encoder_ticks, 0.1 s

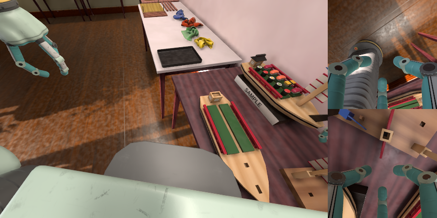R joints 53 96 -56 103 -121 105 58, 321 -581 159, 0 -2 -100, -11 99 -2, 45, tips 0 -30 147, 26 15 147, -26 15 146. L joints 124 70 -91 109 -130 151 -2, 369 393 359, 0 -1 -100, 96 29 0, 46, tips 0 31 146, 26 -15 147, -27 -15 147. Torso joints 361. Base. Camera 96 10 586, 58 8 -81, 14 -99 0
2657,3144,1415,3219,667,3246,2710,45,0,-30,147,26,15,147,-26,15,146,3456,2842,1012,3289,567,3772,2024,46,0,31,146,26,-15,147,-27,-15,147,361,0,0,2048

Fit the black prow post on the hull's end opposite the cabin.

2652,3148,1396,3075,683,3233,2904,45,0,-30,147,26,15,147,-26,16,147,3456,2842,1012,3289,566,3772,2024,46,0,31,147,27,-16,147,-26,-16,147,361,0,0,2048
